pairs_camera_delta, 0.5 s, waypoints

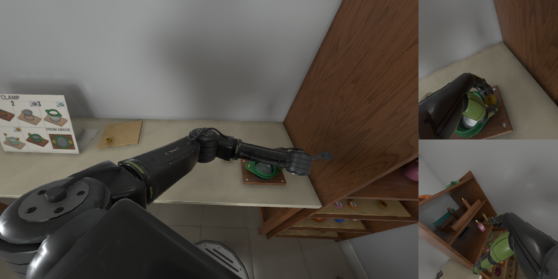R 487 229 46, -2 -43 90, 100 -8 -1, 96, tips 15 -12 123, 21 106 124, 4 106 125, -13 107 122, -28 104 102. L 321 116 644, 24 64 73, 8 74 -67, 22, tips 19 -27 124, 24 -65 124, 5 -64 124, -10 -40 60, -21 -40 54. Base. Head 29 47. Camera 620, 0 -68 -73

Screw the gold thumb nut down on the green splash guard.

R: position x=+0 y=+0 z=+0 rotation rx=+0.0 ry=+0.0 rz=+0.1 thumb thumb_x=+0 thumb_y=+0 thumb_z=+0 | L: position x=+1 y=-2 z=+0 rotation rx=-0.1 ry=+14.8 rz=+15.9 grip=-16 thumb thumb_x=-2 thumb_y=-39 thumb_z=-18 index index_x=-3 index_y=+17 index_z=-7 middle middle_x=+0 middle_y=+15 middle_z=-6 ring ring_x=+0 ring_y=-1 ring_z=-2 little little_x=+0 little_y=-1 little_z=-3 | base forward=+0 left=+0 turn_left=+0.0
